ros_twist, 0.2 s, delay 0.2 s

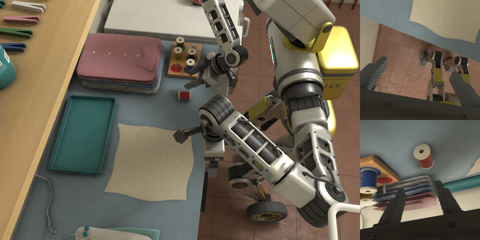R 363 -43 90, 70 -13 -71, 19 98 0, 52. L 312 315 220, 0 0 -100, 0 -100 0, 110. Base. Camera 379 742 1089, 2 -52 -85, -100 0 -2

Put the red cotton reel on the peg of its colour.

right_twist: {linear: {x: -0.010, y: 0.023, z: -0.012}, angular: {x: -0.03, y: -0.06, z: 0.13}}
right_gripper: {position: 0.052}
left_twist: {linear: {x: 0.000, y: 0.000, z: 0.000}, angular: {x: 0.00, y: 0.00, z: 0.00}}
left_gripper: {position: 0.110}
cmd_vel: {linear: {x: 0.000, y: 0.000}, angular: {z: 0.00}}
